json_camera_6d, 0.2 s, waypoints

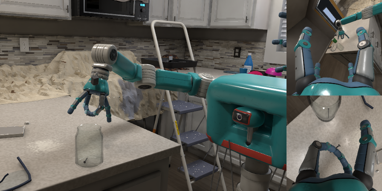R -171 68 910, -19 97 -14, -73 -5 68, 0, tips 0 -5 111, 80 0 120, 0 6 111, -80 0 120. L 374 -143 752, -97 -2 26, 26 -22 94, 126, tips 0 73 123, 73 0 123, 0 -73 123, -73 0 123. Camera 372, 4 -98 -21
{"right": {"position": [-0.171, 0.068, 0.910], "rotation": [-0.652, -0.227, -0.723, -0.734, -0.048, 0.677], "gripper": 0.000, "thumb": [0.000, -0.005, 0.111], "index": [0.080, 0.000, 0.120], "middle": [0.000, 0.006, 0.111], "ring": [-0.080, 0.000, 0.120]}, "left": {"position": [0.374, -0.143, 0.752], "rotation": [-0.036, -0.976, -0.216, 0.256, -0.218, 0.942], "gripper": 0.126, "thumb": [0.000, 0.073, 0.123], "index": [0.073, 0.000, 0.123], "middle": [0.000, -0.073, 0.123], "ring": [-0.073, 0.000, 0.123]}}

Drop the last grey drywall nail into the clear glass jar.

{"right": {"position": [-0.168, 0.061, 0.873], "rotation": [-0.669, -0.349, -0.656, -0.705, 0.021, 0.709], "gripper": 0.000, "thumb": [0.000, -0.003, 0.108], "index": [0.080, 0.000, 0.120], "middle": [0.000, 0.001, 0.107], "ring": [-0.079, 0.000, 0.120]}, "left": {"position": [0.374, -0.143, 0.752], "rotation": [-0.035, -0.976, -0.216, 0.256, -0.217, 0.942], "gripper": 0.126, "thumb": [0.000, 0.073, 0.123], "index": [0.073, 0.000, 0.123], "middle": [0.000, -0.073, 0.123], "ring": [-0.073, 0.000, 0.123]}}
